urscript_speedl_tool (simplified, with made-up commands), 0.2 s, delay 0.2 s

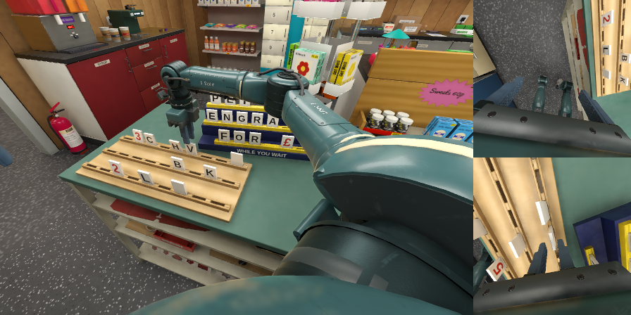R -164 372 524, 0 100 0, 32 0 95, 22. L -363 165 149, 0 100 0, 73 0 68, 110. Base. Head -43 41. Camera 471, 0 66 75, 100 0 0

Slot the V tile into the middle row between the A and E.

right: speedl(in_tool([0.002, 0.005, 0.056, 0.00, 0.00, 0.00]), a=5)
right: rq_move(204)
left: speedl(in_tool([0.000, 0.000, 0.000, 0.00, 0.00, 0.00]), a=5)
left: rq_move(0)
set_base([0.000, 0.000, 0.00])
set_head([0.00, 0.00])
